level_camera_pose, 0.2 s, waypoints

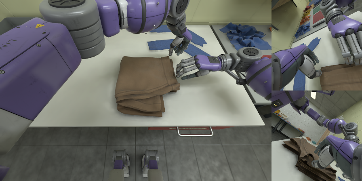R 200 374 270, -64 77 0, -77 -64 0, 26, tips 15 26 124, 21 68 125, 4 67 125, -13 68 122. L 188 363 398, -14 99 -5, -93 -15 -34, 26, tips 15 -26 124, 21 -67 125, 4 -68 125, -12 -68 122. Base. Head 0 62. Camera 1250, 0 88 47, 100 0 0
R550593317436577500423436500026t500500500i500500500m500500500r500500500 L547591350486599495407485466026t500500500i500500500m500500500r500500500 B500500500 E500500

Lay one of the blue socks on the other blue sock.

R554592317436577500423436500030t500497500i500502500m500503500r500503500 L550588350492600497406491466030t500503500i500497500m500497500r500497500
